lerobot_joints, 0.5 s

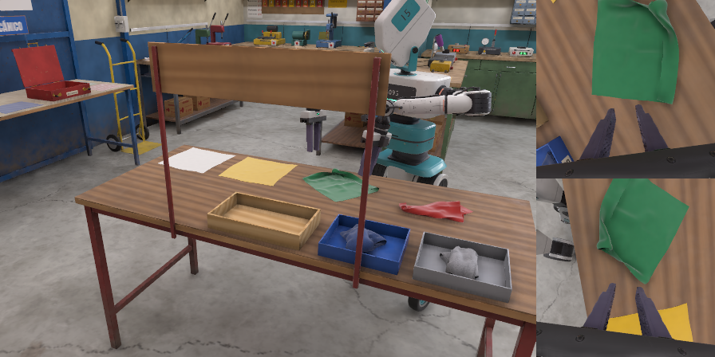R joints 113 46 -111 108 104 -72 -37, 460 -177 925, 9 12 -99, 99 9 10, 38. L joints 105 37 -105 106 93 -71 -24, 489 119 907, 19 -12 -97, -98 1 -19, 38. Torso joints 312. Base. Camera 1794 982 1523, -62 -68 -39, -74 68 0
{"right_j1.pos": 113.5, "right_j2.pos": 45.9, "right_j3.pos": -111.5, "right_j4.pos": 108.0, "right_j5.pos": 103.5, "right_j6.pos": -72.4, "right_j7.pos": -37.3, "right_grip.pos": 30, "left_j1.pos": 105.2, "left_j2.pos": 37.4, "left_j3.pos": -104.9, "left_j4.pos": 105.6, "left_j5.pos": 92.7, "left_j6.pos": -70.8, "left_j7.pos": -23.7, "left_grip.pos": 30, "t1.pos": 312.1, "forward.pos": 0.0, "left.pos": 0.0, "turn_left.pos": 0.0}

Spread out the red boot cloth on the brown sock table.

{"right_j1.pos": 113.1, "right_j2.pos": 41.7, "right_j3.pos": -113.7, "right_j4.pos": 103.8, "right_j5.pos": 103.1, "right_j6.pos": -72.4, "right_j7.pos": -15.7, "right_grip.pos": 30, "left_j1.pos": 101.9, "left_j2.pos": 24.4, "left_j3.pos": -104.6, "left_j4.pos": 85.3, "left_j5.pos": 96.3, "left_j6.pos": -75.1, "left_j7.pos": -15.1, "left_grip.pos": 30, "t1.pos": 313.5, "forward.pos": 0.0, "left.pos": 0.0, "turn_left.pos": 0.0}
